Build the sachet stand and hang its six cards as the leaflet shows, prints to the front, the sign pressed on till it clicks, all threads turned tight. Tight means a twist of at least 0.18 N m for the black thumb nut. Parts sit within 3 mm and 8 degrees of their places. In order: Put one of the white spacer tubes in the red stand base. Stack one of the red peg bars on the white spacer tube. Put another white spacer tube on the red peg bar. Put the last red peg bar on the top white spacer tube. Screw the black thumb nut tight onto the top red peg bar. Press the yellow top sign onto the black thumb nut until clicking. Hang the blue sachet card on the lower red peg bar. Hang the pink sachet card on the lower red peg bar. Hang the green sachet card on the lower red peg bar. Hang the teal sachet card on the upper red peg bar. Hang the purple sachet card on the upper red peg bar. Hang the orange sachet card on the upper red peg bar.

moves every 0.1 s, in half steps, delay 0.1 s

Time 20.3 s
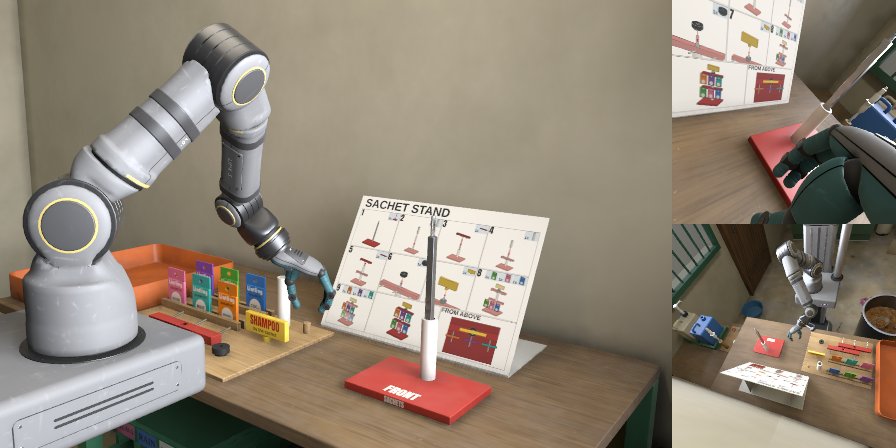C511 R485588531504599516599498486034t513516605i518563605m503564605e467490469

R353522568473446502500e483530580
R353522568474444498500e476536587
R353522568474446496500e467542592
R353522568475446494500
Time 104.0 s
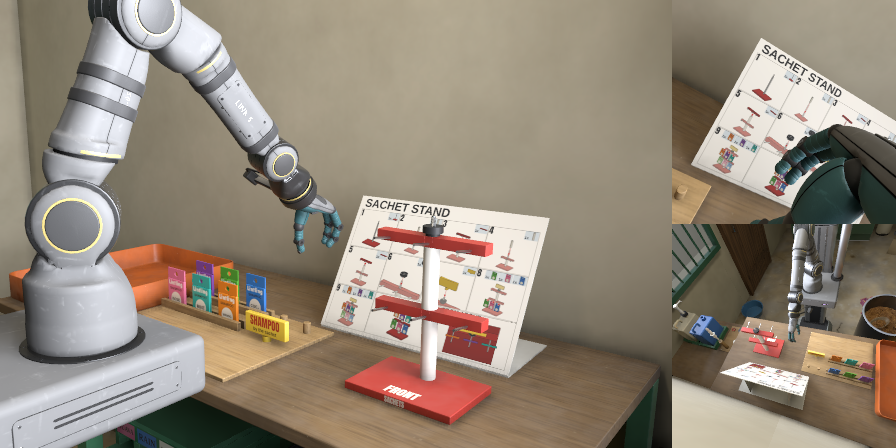C511 R489567542491595528576488564044t512511604i518567605m504567605e448475459

R424616550515474506500e617574533
R434608541511478506500e599580540
R445596533510482503500e580578537
R460574523508488503500e559566528
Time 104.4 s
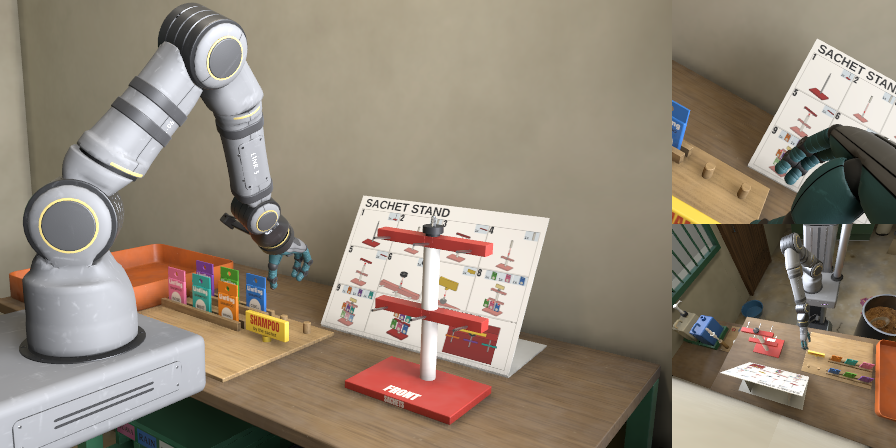C511 R477585550484593534567485573044t512511604i518567605m504567605e466487465

R474554514506492503500
R485530508
hold
hold
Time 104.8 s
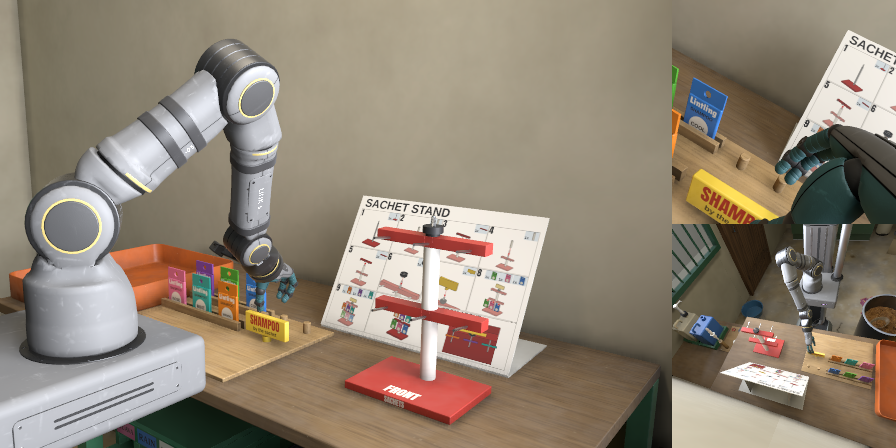C511 R472594553481591536563483576044t512511604i518567605m504567605e471494468

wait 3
R502500498
hold
R502498498
hold
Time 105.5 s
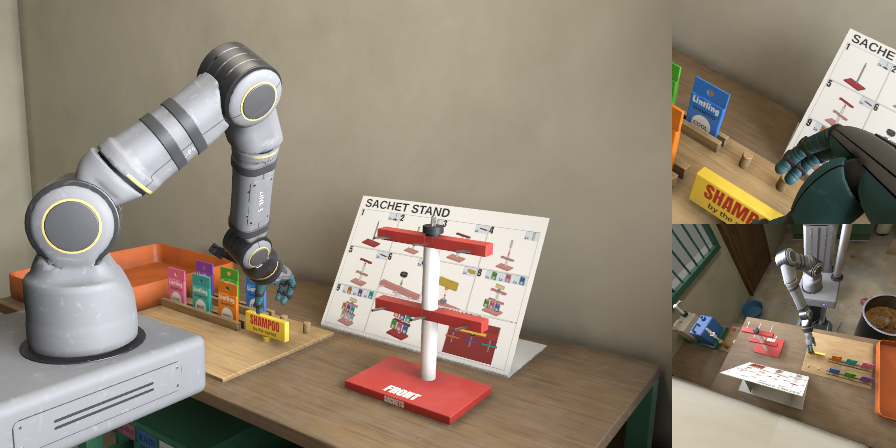C511 R472594552481591536563483576044t512511604i518567605m504567605e471494468

hold
hold
R499510504500498498500t500503500i500497500m500497500
R497520508t500505500i500495500m500495500
R496528512t500505500i500495500m500495500
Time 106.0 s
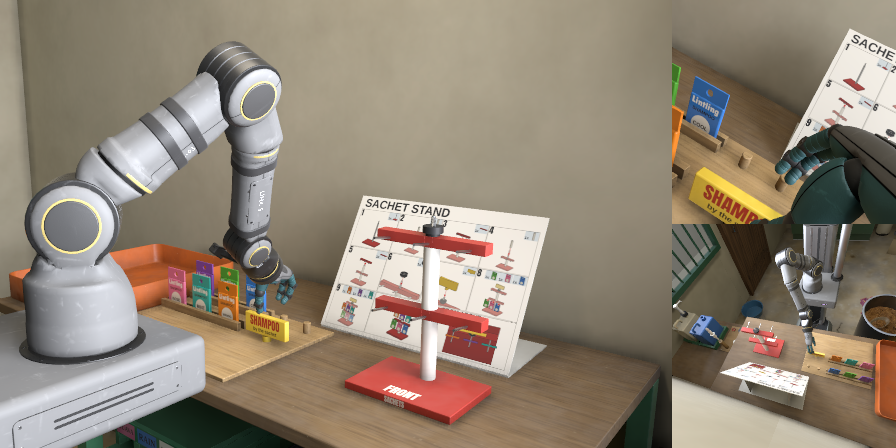C511 R472595553481591536563483576041t512512604i518566605m504566605e472495469

R494532511500498500500t500505500i500496500m500496500
R492534513500498500500m500499500
R494536513t501511498i500493499m500496499
R494534513t500501500i500499500m500499500
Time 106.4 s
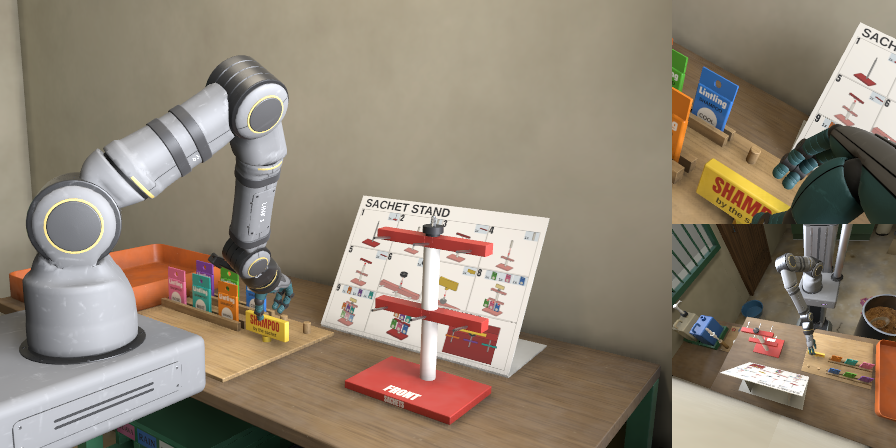C511 R471601555481591536562483577031t512518604i518561605m504561605e474500472

R494532511t501508499i500494499m500496499
R495520507t500496501i500503500m500501500
hold
Rm500502501
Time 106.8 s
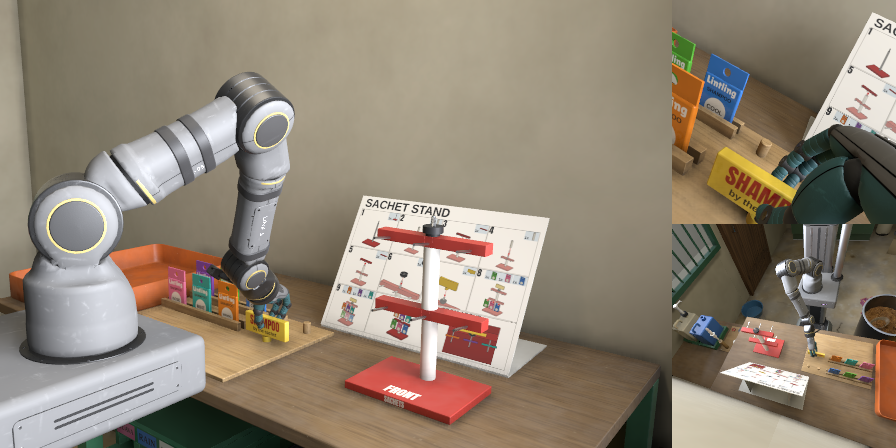C511 R470605557481591536562483577024t513522604i518558605m504559605e475504475

hold
hold
R500500500t500505500i500496500m500495500
R500502500
Rt500505500m500494500
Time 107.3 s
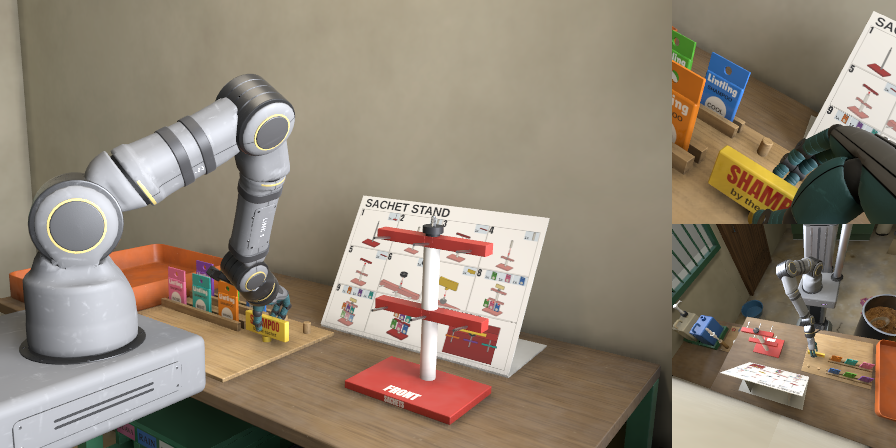C511 R470606557481591536562483577026t513520605i518559605m504558605e475504475

Rt500505500i500496500m500495500
Rm500495500
Rt500504500i500496501m500494500
Rt500504500i500496500m500495500
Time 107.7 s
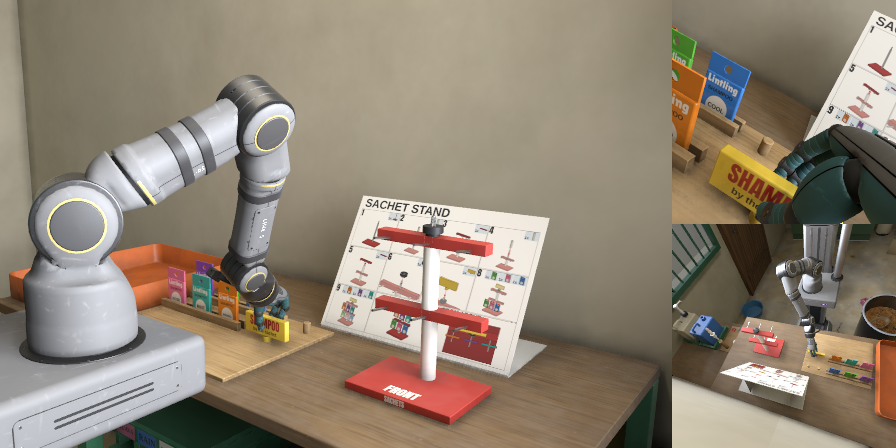C511 R470606557481591536562483577015t513526605i518555605m504552606e475504475

Rt500504500i500495500m500494500
Rt500505500i500494500m500499500
Rt499501500i500498500m500498499
Rt500506498i500497499m500497498
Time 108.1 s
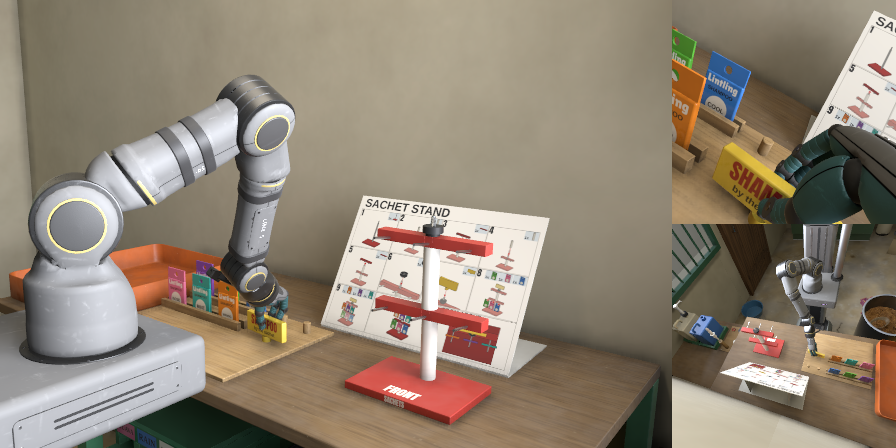C511 R470606557481591536562482577009t513528605i518551606m504549606e475504475

Rt500511496i500494497m500495498
R502500500t501515494i499492496m500494497
R502496500t501514495i499492497
R502482500m500493497
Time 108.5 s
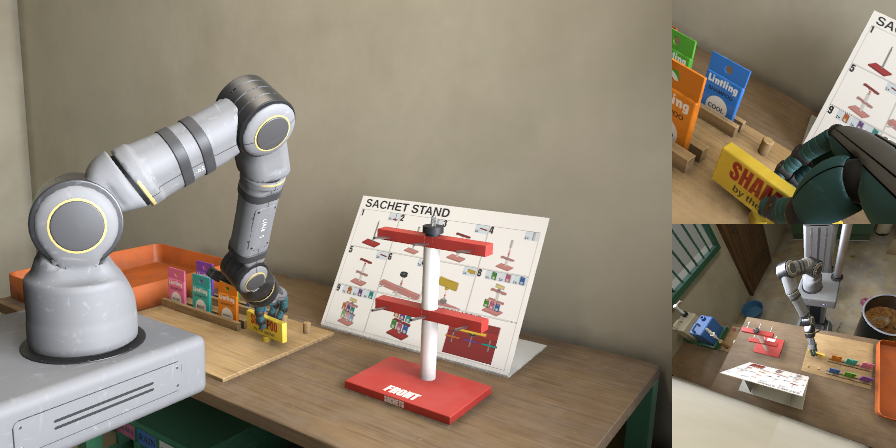C511 R470606557481591536562483577007t513529604i517550605m503548605e475504475

R500464500m500494498
R503448496
R507436491
R517418478
